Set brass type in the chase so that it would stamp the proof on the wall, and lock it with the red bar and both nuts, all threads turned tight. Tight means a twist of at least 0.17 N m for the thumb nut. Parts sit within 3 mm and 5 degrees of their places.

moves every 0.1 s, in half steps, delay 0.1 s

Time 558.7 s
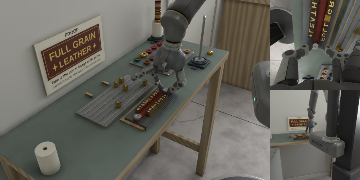C535 R525650464492600506422490562017t500480675i530626656m500520677r470616664e585503434

R498502501493588505500
R498502501493582505500
R492502497495550504500
R490502498499518503500
hold
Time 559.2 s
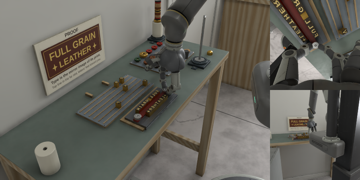C535 R525650465493600505466493594016t500480675i530626656m500520677r470616664e584503431

hold
Rt500516494m500475489r500504497
Rt500505498m500491497r500501499
R490500498t500499500m500501500r500499500
Rt500498500m500502500
Rt500497500m500502500r500498502
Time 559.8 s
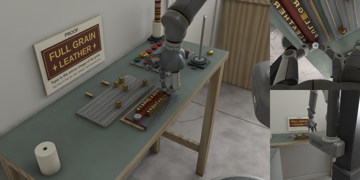C535 R525650464492600505466492594020t500479675i530626656m500522678r470616664e584504431

Rt500496500m500503500r500501500
Rt500485501i500499501m500512500r500504497
Rt500473501m500519500r500506495
Rt500463500m500524500r500506495
Rt500463498
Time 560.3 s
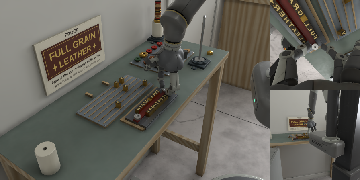C535 R524650465492600506466492594048t500465675i530626656m500537678r470620662e584503431

R501504497t500468498r500503497
Rt500484498r500502498
Rt500504501r500502498
Rt500513502r500504496
R498498501t500513502
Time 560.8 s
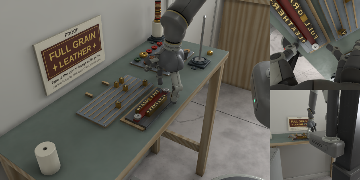C535 R524650464492600505467492594091t500436674i530625656m500550678r470622660e584504431

R500490500
R500482500t500505501r500504496
R500470500
R499462498r500503497
R496468486499494498500
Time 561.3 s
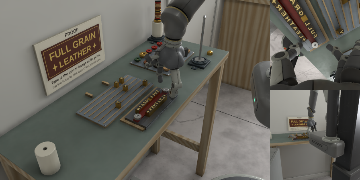C535 R524645464491599506467492594080t500447676i530625656m500550678r470622659e589502431

R492480475498486496500
R483472455498476494500
R478456438498468494500
R479450431498464494500r500503497
R477454431500464494500
